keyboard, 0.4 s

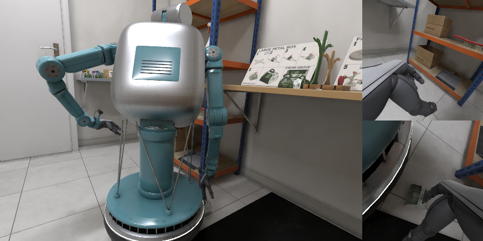R 186 639 943, 17 85 -50, -27 53 80, 96, tips 15 -12 123, 17 105 124, 5 106 126. L -351 314 1062, 81 57 10, 12 0 -99, 34, tips 15 -13 124, 15 -80 126, 7 -44 74. Base. Camera 785, 1 21 98, 100 -5 0

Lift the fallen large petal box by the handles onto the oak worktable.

R> r5 s1 middle -1 1 -1
